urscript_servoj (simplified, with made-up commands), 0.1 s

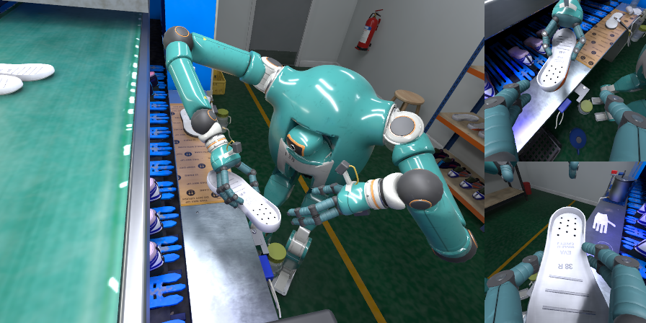R joints -60 136 71 120 -26 12 -158, 450 -59 217, 25 82 -52, 97 -24 8, 57, tips 0 -39 145, 12 33 146, -12 38 147. L joints 66 52 -9 114 -77 92 -122, 443 97 287, -1 -73 -68, -99 10 -8, 107, tips 0 63 145, 12 -61 147, -12 -62 146. Torso joints 423. Camera 944 140 761, -71 -32 -63, -51 85 14
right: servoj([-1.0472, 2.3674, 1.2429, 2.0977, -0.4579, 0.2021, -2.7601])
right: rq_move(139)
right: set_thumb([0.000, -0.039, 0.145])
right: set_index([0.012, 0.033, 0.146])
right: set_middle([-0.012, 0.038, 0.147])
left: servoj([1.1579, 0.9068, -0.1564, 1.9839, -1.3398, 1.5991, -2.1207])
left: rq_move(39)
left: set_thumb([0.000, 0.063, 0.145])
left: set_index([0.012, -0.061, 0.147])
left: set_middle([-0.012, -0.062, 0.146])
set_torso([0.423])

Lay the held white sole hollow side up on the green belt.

right: servoj([-0.8065, 2.2982, 1.0945, 2.1265, -0.4790, 0.2124, -2.5924])
right: rq_move(170)
right: set_thumb([0.000, -0.023, 0.142])
right: set_index([0.012, 0.024, 0.144])
right: set_middle([-0.012, 0.021, 0.144])
left: servoj([1.0086, 0.9677, 0.0240, 2.0568, -1.2831, 1.5621, -2.0909])
left: rq_move(38)
